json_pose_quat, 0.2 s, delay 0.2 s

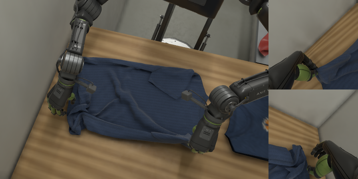R 686 -231 99, -1 0 -100, 97 -23 0, 34, tips 15 22 124, 21 71 125, 4 72 125, -13 72 122, -28 74 109. L 604 249 148, 0 0 -100, -100 -7 0, 0, tips 16 -40 125, 22 -53 127, 6 -49 126, -12 -47 121, -28 -49 109. Base. Camera 813 120 970, -33 -16 -93, -45 89 1
{"right": {"position": [0.686, -0.231, 0.099], "rotation": [0.000, -0.784, -0.621, 0.003], "gripper": 0.034, "thumb": [0.015, 0.022, 0.124], "index": [0.021, 0.071, 0.125], "middle": [0.004, 0.072, 0.125], "ring": [-0.013, 0.072, 0.122], "little": [-0.028, 0.074, 0.109]}, "left": {"position": [0.604, 0.249, 0.148], "rotation": [0.001, -0.731, 0.682, 0.001], "gripper": 0.000, "thumb": [0.016, -0.040, 0.125], "index": [0.022, -0.053, 0.127], "middle": [0.006, -0.049, 0.126], "ring": [-0.012, -0.047, 0.121], "little": [-0.028, -0.049, 0.109]}, "base": [0.000, 0.000, 0.000]}

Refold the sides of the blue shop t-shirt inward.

{"right": {"position": [0.685, -0.204, 0.103], "rotation": [0.003, -0.725, -0.689, 0.002]}, "left": {"thumb": [0.020, -0.078, 0.105], "index": [0.019, -0.029, 0.115], "middle": [0.005, -0.037, 0.120]}}
